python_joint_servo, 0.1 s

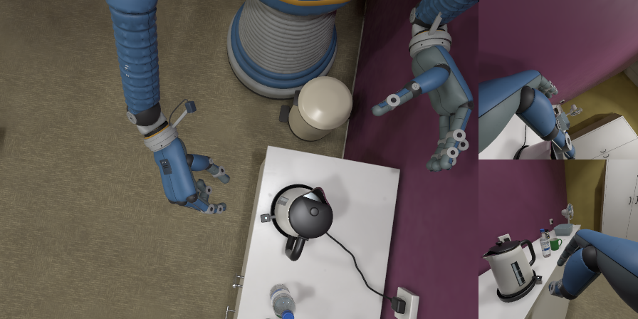R joints 117 2 -4 86 -63 47 78, 852 -124 154, 12 67 -73, 97 8 23, 33, tips 27 34 198, 27 116 200, 11 70 120, -19 65 107. L joints 133 -3 -5 144 5 102 98, 647 290 372, 86 -51 4, -51 -86 1, 154, tips 26 17 196, 37 -167 199, 7 -168 200, -22 -169 194. Torso joints 206. Camera 848 -62 1112, -10 -3 -99, -18 98 -1
right.servo_j([2.050, 0.043, -0.068, 1.493, -1.103, 0.815, 1.368])
right.gripper.move(0.033)
right.move_thumb(0.027, 0.034, 0.198)
right.move_index(0.027, 0.116, 0.200)
right.move_middle(0.011, 0.070, 0.120)
right.move_ring(-0.019, 0.065, 0.107)
left.servo_j([2.327, -0.045, -0.085, 2.510, 0.086, 1.774, 1.707])
left.gripper.move(0.154)
left.move_thumb(0.026, 0.017, 0.196)
left.move_index(0.037, -0.167, 0.199)
left.move_middle(0.007, -0.168, 0.200)
left.move_ring(-0.022, -0.169, 0.194)
torso.move(0.206)

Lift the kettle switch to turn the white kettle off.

right.servo_j([1.950, -0.068, -0.068, 1.276, -1.171, 0.671, 1.453])
right.move_index(0.026, 0.115, 0.200)
right.move_middle(0.010, 0.070, 0.120)
right.move_ring(-0.019, 0.065, 0.106)
left.servo_j([2.325, -0.045, -0.088, 2.509, 0.080, 1.778, 1.708])
